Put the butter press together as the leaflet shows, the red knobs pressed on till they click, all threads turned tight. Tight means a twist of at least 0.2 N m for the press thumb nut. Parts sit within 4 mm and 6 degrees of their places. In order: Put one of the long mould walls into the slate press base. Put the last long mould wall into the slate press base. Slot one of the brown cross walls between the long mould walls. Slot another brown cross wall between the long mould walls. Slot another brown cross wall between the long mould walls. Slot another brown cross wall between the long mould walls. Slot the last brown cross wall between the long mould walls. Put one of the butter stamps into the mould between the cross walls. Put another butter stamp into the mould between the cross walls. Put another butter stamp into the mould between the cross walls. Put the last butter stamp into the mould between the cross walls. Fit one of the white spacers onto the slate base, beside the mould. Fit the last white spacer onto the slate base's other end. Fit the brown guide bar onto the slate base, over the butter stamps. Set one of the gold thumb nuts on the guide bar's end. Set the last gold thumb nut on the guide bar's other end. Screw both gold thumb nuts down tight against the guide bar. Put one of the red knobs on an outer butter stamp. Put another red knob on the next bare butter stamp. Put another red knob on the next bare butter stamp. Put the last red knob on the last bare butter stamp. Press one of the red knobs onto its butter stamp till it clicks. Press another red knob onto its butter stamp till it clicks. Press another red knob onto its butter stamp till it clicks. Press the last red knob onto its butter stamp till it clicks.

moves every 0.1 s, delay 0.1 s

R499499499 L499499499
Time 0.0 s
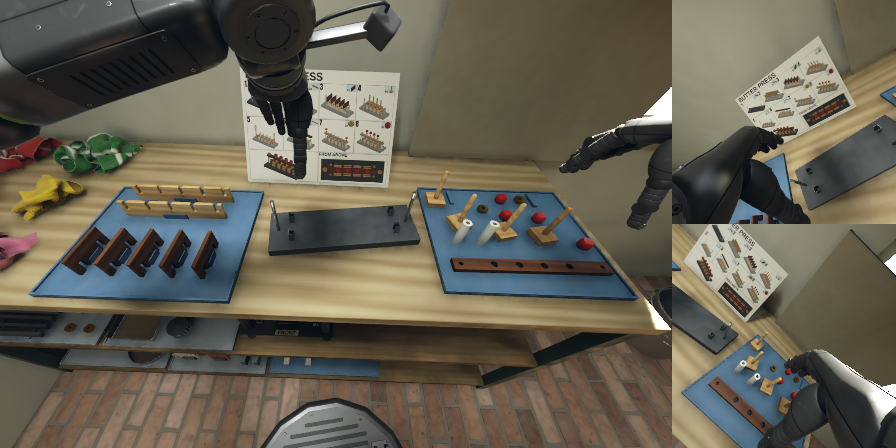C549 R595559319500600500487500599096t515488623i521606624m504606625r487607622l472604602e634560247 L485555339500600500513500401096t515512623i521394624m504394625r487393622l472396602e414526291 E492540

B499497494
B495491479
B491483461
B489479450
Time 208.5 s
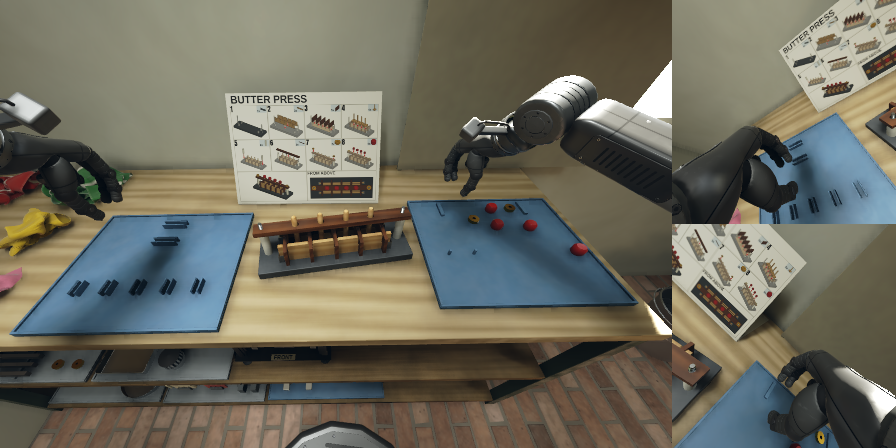C546 R571586366500600500484500599042t515518624i523576626m506575625r490540566l479539560e615549274 L404565327500600500516500401026t515474624i524433626m507432625r490460566l479461560e362551248 E506537

R547519509e507510492
R536531507
R522541504
R508546500
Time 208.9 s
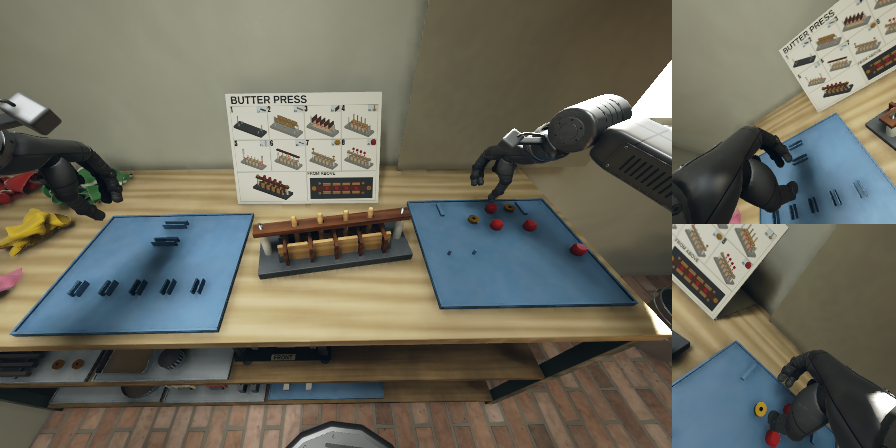C545 R588596370500600500484500599042t515518624i523576626m506575625r490540566l479539560e617555272 L404565327500600500516500401026t515474624i524433626m507432625r490460566l479461560e362551248 E506537

R502541499
R500528499
R500513499
R500503499
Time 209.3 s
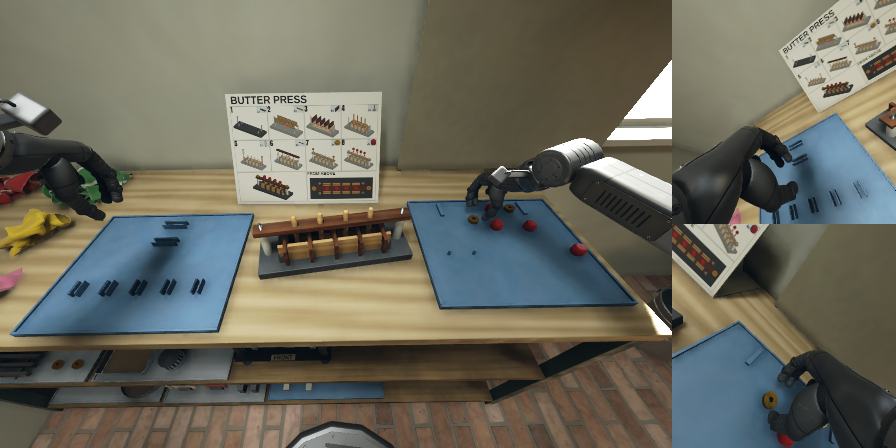C546 R589610370500600500484500599042t515518624i523576626m506575625r490540566l479539560e617560272 L404565327500600500516500401026t515474624i524433626m507432625r490460566l479461560e362551248 E506537

hold
R500499499
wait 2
R500500499
R500507499500499500500
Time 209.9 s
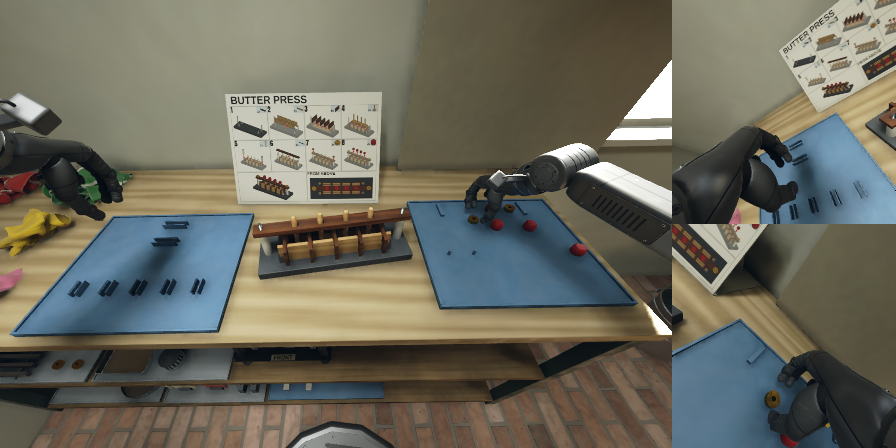C545 R589612370500600500484500599042t515518624i523576626m506575625r490540566l479539560e617561272 L404565327500600500516500401026t515474624i524433626m507432625r490460566l479461560e362551248 E506537

R500515499t500502501i500496500m500497500
R500517499t500505501i500493500m500495500e499504500
R500513499t500505500m500495500
R500506499501500500500t500506500i500493500m500495500
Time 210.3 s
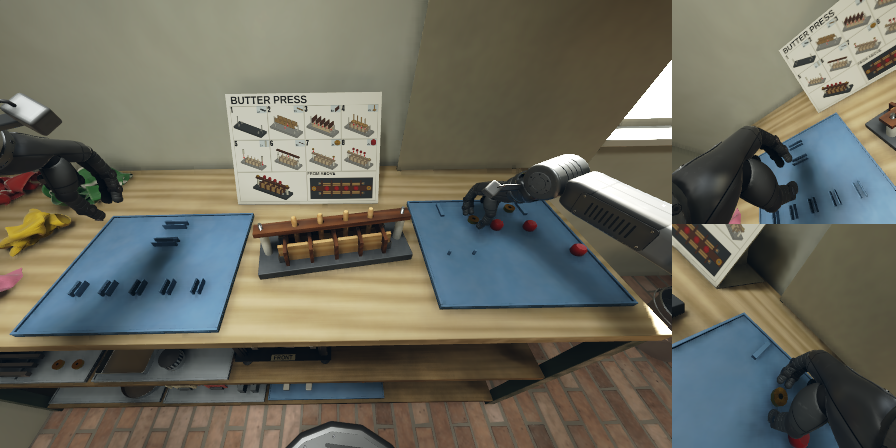C546 R589617370500600500483500599035t515521625i523571626m506572625r490540566l479539560e617562272 L404565327500600500516500401026t515474624i524433626m507432625r490460566l479461560e362551248 E506537

Rt500506500i500493500m500495500
Rt500505500i500493500m500495500
Rt500506500i500492500m500495500
Rt500506500i500493500m500495500
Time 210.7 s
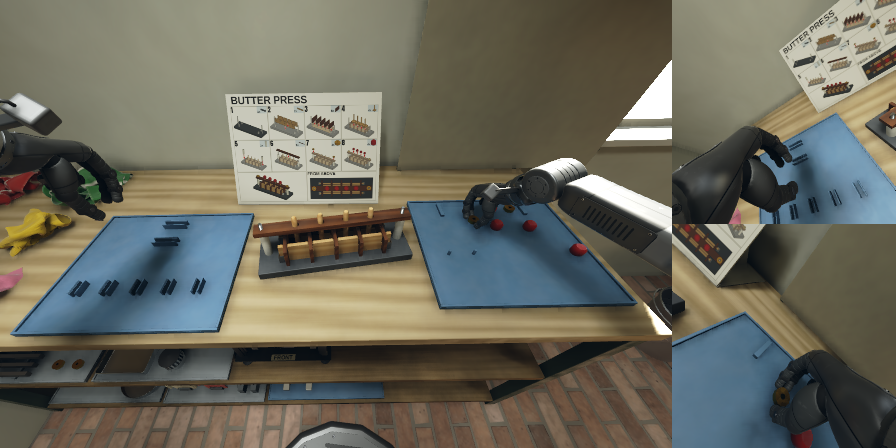C545 R589618370500600500483500599022t515527625i524563626m506565626r490540566l479539560e617563272 L404565327500600500516500401026t515474624i524433626m507432625r490460566l479461560e362551249 E506537

Rt500501499i500498499m500494500
Rt500505498i500496498m500498499r500500499
Rt501510497i499494498m500497498r500500497l500500498
Ri499495499
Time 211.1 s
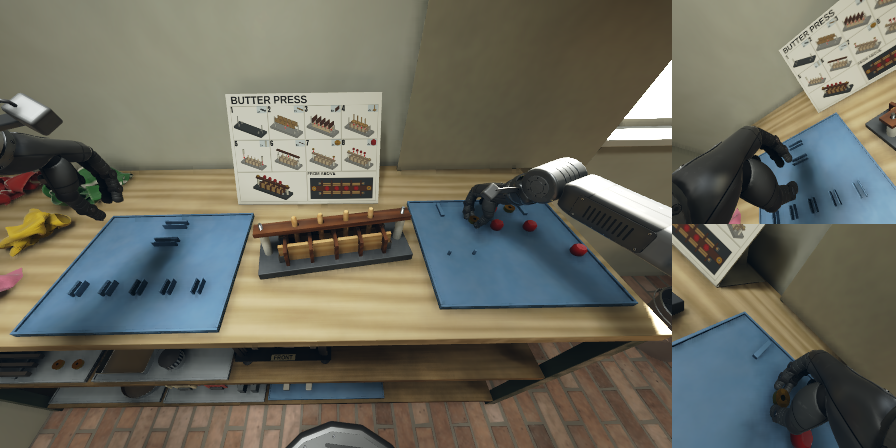C545 R589618370500600500483500599019t515527624i524560626m506563625r490540565l479539559e617563272 L404565327500600500516500401026t515474624i524433626m507432625r490460566l479461560e362551249 E506537

R501500499r500500497l501500497
Rr500500497
R501495499l501500497
R501486499r500500497
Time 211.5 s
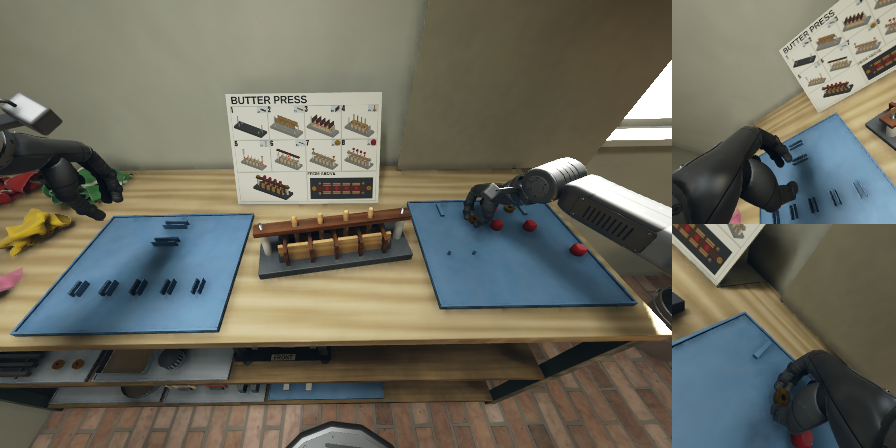C545 R589618370500600500483500599019t515528624i524560626m507564625r491540562l479539556e617563272 L404565327500600500516500401026t515474624i524433626m507432625r490460566l479461560e362551249 E506537

R499469499
R497453499t501507499i499496499r499501498l500501498
R491444497
R483443496r499502499e497476505
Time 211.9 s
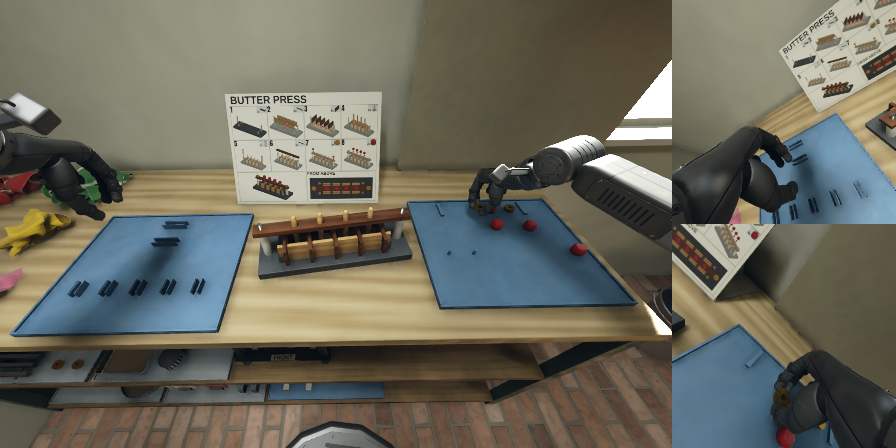C546 R588605370500600500483500599019t515528625i524560626m507564625r490540559l479540554e617559271 L404565327500600500516500401026t515474624i524433626m507432625r490460566l479461560e362551248 E506537

R473449494r500501500e495476506
R463456492e492479509
R456466490499497500500e490484510
R450473489500492500500e488488512
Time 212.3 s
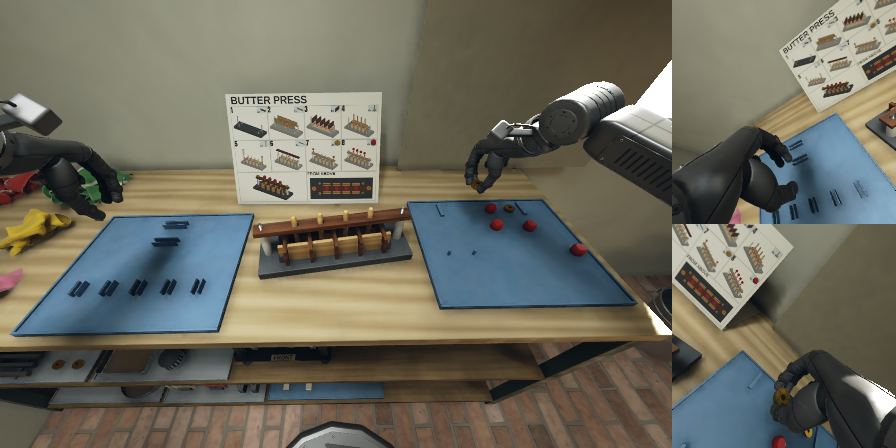C545 R573584367500600500482500598019t515528625i524560626m507564625r490541559l479540553e615548275 L404565327500600500516500401026t515474624i524433626m507432625r490460566l479461560e362551248 E506537

R447481488500490500500e487491513
R445488487500490500500e485495515
R445494488500491501500l500500501e483495516
R444496488500492501500
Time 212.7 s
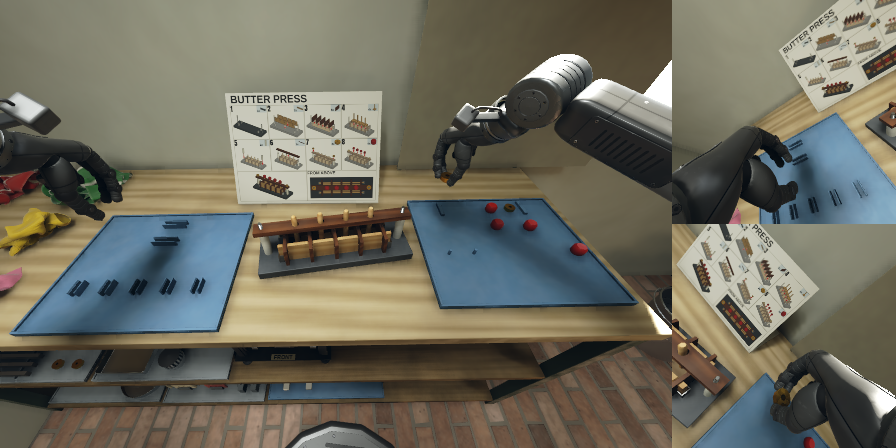C546 R551578362500600500468500595019t515528625i524560626m507564625r490541559l479540554e609545280 L404565327500600500516500401026t515474624i524433626m507432625r490460566l479461560e362551248 E506537

R444497487500493500500
R443498487500493500500
R444498488500493501500
R444498487500493501500e471494518
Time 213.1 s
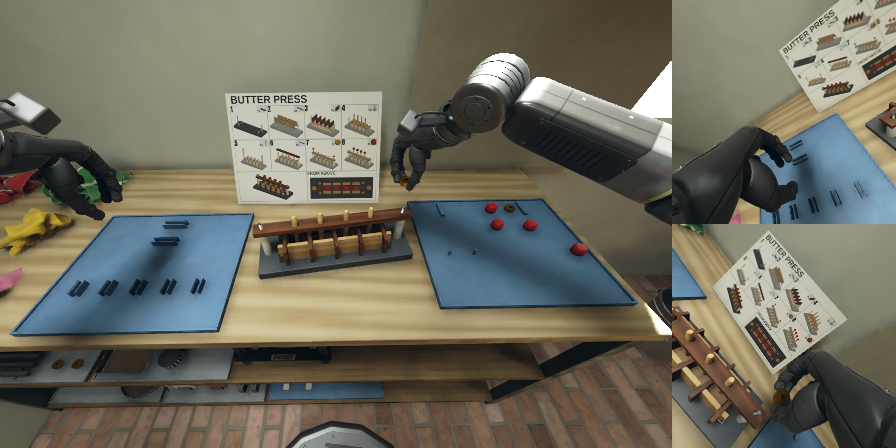C546 R530578358500600500460500592019t515528625i524560626m507564625r490541559l478540554e602544286 L404565327500600500516500401026t515474624i524433626m507432625r490460566l479461560e363551248 E506537

R444498487500493500500e469492517
R445497487500493500500e466493517
R443499487500493501500e463496517
R443497487500494501500
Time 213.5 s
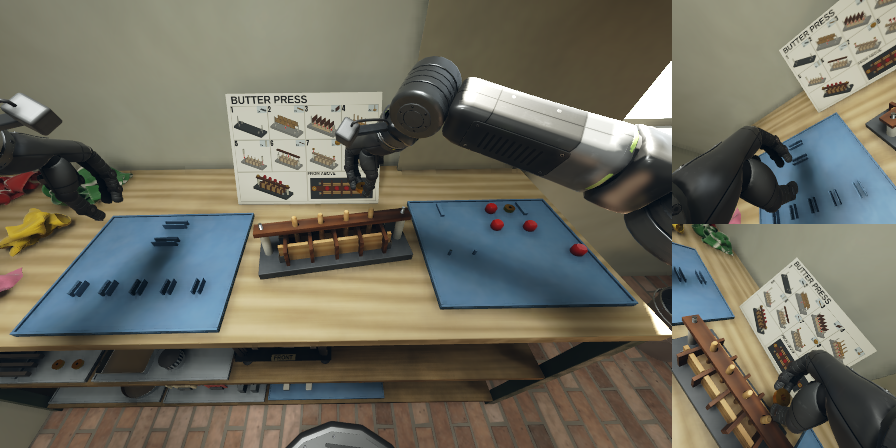C546 R504578353500600500450500587019t515528625i524560626m507564625r490541559l478540554e586541295 L404565327500600500516500401026t515474624i524433626m507432625r490460566l479461560e363551248 E506537

R444498488500493500500
R444498487501492500500
R445499487501491501500
R444500487500490501500e455499507
